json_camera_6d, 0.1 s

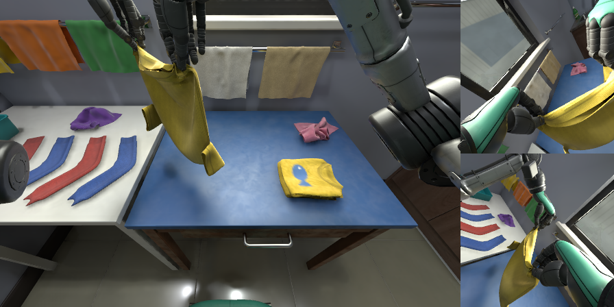R -84 -154 279, -12 57 81, -53 -73 43, 0, tips 14 46 123, 19 60 125, 3 54 126, -13 52 121, -28 54 109. L -217 -255 379, 18 54 82, -69 66 -29, 0, tips 16 -41 125, 22 -53 127, 7 -53 126, -12 -47 122, -28 -49 109. Base. Head 0 33. Camera 1217, 0 -70 -71
{"right": {"position": [-0.084, -0.154, 0.279], "rotation": [-0.837, 0.382, -0.392, -0.534, -0.726, 0.433], "gripper": 0.000, "thumb": [0.014, 0.046, 0.123], "index": [0.019, 0.060, 0.125], "middle": [0.003, 0.054, 0.126], "ring": [-0.013, 0.052, 0.121], "little": [-0.028, 0.054, 0.109]}, "left": {"position": [-0.217, -0.255, 0.379], "rotation": [0.698, 0.517, -0.496, -0.693, 0.661, -0.287], "gripper": 0.000, "thumb": [0.016, -0.041, 0.125], "index": [0.022, -0.053, 0.127], "middle": [0.007, -0.053, 0.126], "ring": [-0.012, -0.047, 0.122], "little": [-0.028, -0.049, 0.109]}, "base": [0.000, 0.000, 0.000], "head": [-0.001, 0.577]}

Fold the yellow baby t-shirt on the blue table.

{"right": {"position": [-0.101, -0.153, 0.277], "rotation": [-0.847, 0.371, -0.382, -0.519, -0.733, 0.440], "gripper": 0.000, "thumb": [0.020, 0.079, 0.104], "index": [0.020, 0.041, 0.117], "middle": [0.005, 0.043, 0.120], "ring": [-0.013, 0.052, 0.121], "little": [-0.028, 0.054, 0.109]}, "left": {"position": [-0.221, -0.260, 0.385], "rotation": [0.673, 0.529, -0.517, -0.714, 0.648, -0.266], "gripper": 0.000, "thumb": [0.020, -0.079, 0.103], "index": [0.019, -0.030, 0.115], "middle": [0.005, -0.041, 0.120], "ring": [-0.012, -0.047, 0.122], "little": [-0.028, -0.050, 0.109]}, "base": [0.000, 0.000, 0.000], "head": [-0.002, 0.577]}
